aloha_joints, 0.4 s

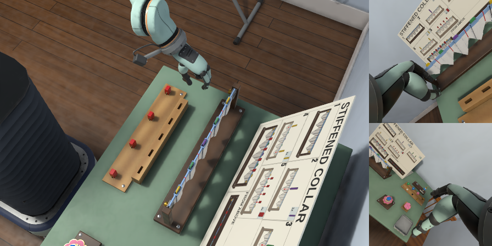R joints 157 93 -115 111 -105 90 -161, 466 -287 384, 0 0 -100, 100 0 0, 81, tips 13 -10 103, 18 89 104, 3 90 105. L joints 70 72 -56 105 73 -77 82, 602 277 124, 11 1 -99, -99 -8 -11, 14, tips 13 -20 104, 13 -58 105, 5 -37 63. Torso joints 203. Camera 819 -183 904, -22 40 -89, 88 48 0
[1.216, 1.255, -0.971, 1.831, 1.266, -1.347, 1.432, 0.18, 0.013, -0.020, 0.104, 0.013, -0.058, 0.105, 0.005, -0.037, 0.063, 2.733, 1.625, -2.002, 1.942, -1.833, 1.569, -2.817, 1.00, 0.013, -0.010, 0.103, 0.018, 0.089, 0.104, 0.003, 0.090, 0.105, 0.203]

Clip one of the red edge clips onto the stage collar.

[1.056, 1.391, -1.013, 2.064, 1.216, -1.263, 1.480, 0.18, 0.013, -0.021, 0.104, 0.012, -0.058, 0.105, 0.005, -0.037, 0.062, 2.723, 1.623, -2.005, 1.944, -1.833, 1.558, -2.811, 1.00, 0.013, -0.010, 0.103, 0.018, 0.089, 0.104, 0.003, 0.090, 0.105, 0.206]
